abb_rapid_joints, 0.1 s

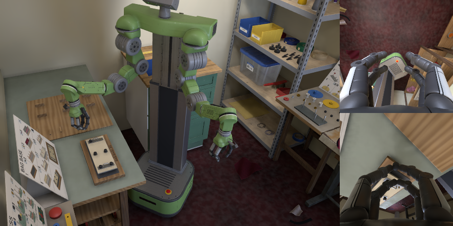R joints 22 -23 77 58 124 155 -85, 443 -299 924, 0 17 -99, -100 -1 -1, 11, tips 19 -14 146, 18 13 146, -18 8 144, -18 -5 144. L joints 48 -27 80 64 110 159 -150, 326 472 945, 0 0 -100, 85 -52 0, 40, tips 18 28 147, 18 -28 146, -18 -28 146, -18 28 146. Torso joints 727. Base. Camera 1453 651 2031, -74 -31 -60, -41 91 4
T_ROB_R: MoveAbsJ [21.7,-22.5,76.6,58.5,123.6,155.5,-84.7], vmax, fine, tool0;
T_ROB_R: g_MoveTo 11.0;
T_ROB_R: Set_thumb [18.6,-14.0,146.3];
T_ROB_R: Set_index [18.4,13.0,146.3];
T_ROB_R: Set_middle [-18.4,7.6,144.4];
T_ROB_R: Set_ring [-18.4,-5.3,144.1];
T_ROB_L: MoveAbsJ [48.4,-27.4,79.9,64.5,110.5,159.1,-149.6], vmax, fine, tool0;
T_ROB_L: g_MoveTo 39.5;
T_ROB_L: Set_thumb [18.4,27.6,146.9];
T_ROB_L: Set_index [18.4,-27.9,146.1];
T_ROB_L: Set_middle [-18.4,-27.9,146.1];
T_ROB_L: Set_ring [-18.4,27.9,146.1];
Set_torso [727.4];
Set_base [0.0,0.0,0.0];

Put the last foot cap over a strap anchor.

T_ROB_R: MoveAbsJ [18.0,-25.5,79.9,57.3,123.2,155.4,-90.4], vmax, fine, tool0;
T_ROB_R: g_MoveTo 0.0;
T_ROB_R: Set_thumb [18.6,-6.3,143.3];
T_ROB_R: Set_index [18.4,3.1,142.5];
T_ROB_R: Set_middle [-18.4,3.9,143.0];
T_ROB_R: Set_ring [-18.4,-1.7,142.6];
T_ROB_L: g_MoveTo 39.7;
T_ROB_L: Set_index [18.4,-28.2,146.2];
T_ROB_L: Set_middle [-18.4,-28.2,146.2];
T_ROB_L: Set_ring [-18.4,28.3,146.2];
Set_base [0.0,-0.1,0.0];
